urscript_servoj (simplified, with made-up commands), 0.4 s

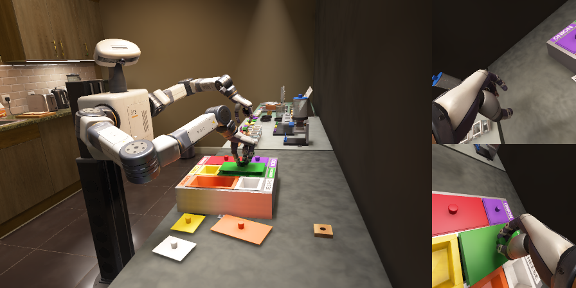R joints 75 34 -70 101 68 -68 20, 574 -44 916, 0 0 -100, 71 70 0, 11, tips 15 32 124, 25 58 126, 6 58 125, -10 43 56, -22 41 51. L joints 132 76 -123 116 78 -64 41, 521 359 993, 0 0 -100, -100 1 0, 29, tips 11 -14 124, 21 -72 125, 6 -44 74, -9 -40 66, -22 -39 60. Torso joints 606. Base. Camera 760 -1043 1282, -26 92 -27, 96 26 -6
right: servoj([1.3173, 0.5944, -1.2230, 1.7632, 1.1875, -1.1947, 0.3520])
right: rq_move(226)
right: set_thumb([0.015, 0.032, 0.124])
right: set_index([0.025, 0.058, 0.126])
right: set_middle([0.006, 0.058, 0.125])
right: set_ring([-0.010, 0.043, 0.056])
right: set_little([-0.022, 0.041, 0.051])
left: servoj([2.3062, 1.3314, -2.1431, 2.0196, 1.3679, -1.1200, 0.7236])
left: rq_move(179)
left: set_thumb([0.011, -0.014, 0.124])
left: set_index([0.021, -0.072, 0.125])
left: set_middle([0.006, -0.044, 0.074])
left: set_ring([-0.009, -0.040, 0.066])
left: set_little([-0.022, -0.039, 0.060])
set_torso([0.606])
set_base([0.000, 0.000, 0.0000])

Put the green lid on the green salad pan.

right: servoj([1.2889, 0.5941, -1.2301, 1.7535, 1.1755, -1.1709, 0.3452])
right: rq_move(255)
right: set_thumb([0.018, 0.045, 0.120])
right: set_index([0.023, 0.049, 0.123])
right: set_middle([0.006, 0.054, 0.123])
right: set_ring([-0.011, 0.043, 0.056])
right: set_little([-0.021, 0.041, 0.052])
left: rq_move(178)
left: set_thumb([0.011, -0.015, 0.124])
left: set_index([0.021, -0.073, 0.125])
left: set_little([-0.021, -0.039, 0.060])
